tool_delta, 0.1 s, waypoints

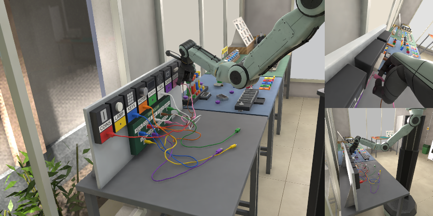R 58 498 1589, -32 95 5, 38 9 92, 0, tips 24 42 128, 25 67 130, 8 54 76, -13 52 67. Base. Camera 1550, -3 36 93, 100 8 0

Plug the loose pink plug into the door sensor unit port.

R517496501497506508500t504521488i505479487m500501499r500500499 B500500500
